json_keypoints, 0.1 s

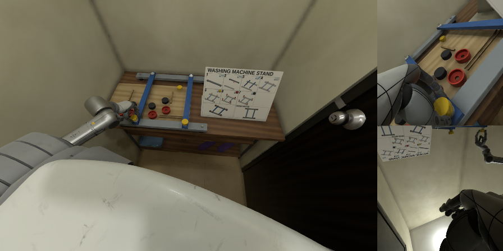R 79 -290 192, 44 -35 82, 51 85 9, 104, tips 9 -10 133, 25 112 135, 7 113 135, -11 113 131. L 408 492 85, 0 1 -100, -100 1 0, 28, tips 15 -28 134, 26 -73 135, 6 -72 135, -11 -45 62. Base. Camera 113 28 718, 49 20 -85, 38 -93 0
{"right": {"points": [25.9, -247.7, 93.5, 47.3, -342.7, 187.0, 111.0, -237.2, 197.8], "thumb": [8.7, -10.1, 133.0], "index": [24.9, 112.4, 134.9], "middle": [6.5, 112.8, 135.3], "ring": [-11.4, 113.2, 131.3]}, "left": {"points": [408.5, 491.4, 204.7, 384.1, 492.3, 84.8, 432.6, 492.1, 84.7], "thumb": [14.8, -27.8, 134.1], "index": [25.9, -72.6, 135.4], "middle": [6.1, -72.4, 135.2], "ring": [-11.1, -44.7, 61.7]}, "base": [0.0, 0.0, 0.000]}

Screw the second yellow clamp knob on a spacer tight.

{"right": {"points": [26.0, -247.8, 93.4, 47.3, -342.8, 186.8, 111.0, -237.3, 197.7], "thumb": [8.8, -9.9, 133.1], "index": [24.9, 112.2, 134.9], "middle": [6.5, 112.7, 135.4], "ring": [-11.4, 113.0, 131.4]}, "left": {"points": [408.4, 491.4, 205.1, 384.3, 491.9, 85.1, 432.2, 492.5, 85.0], "thumb": [14.8, -27.8, 133.1], "index": [25.8, -73.5, 135.4], "middle": [6.1, -72.9, 134.7], "ring": [-11.1, -44.6, 63.5]}, "base": [-0.1, 0.1, 0.000]}
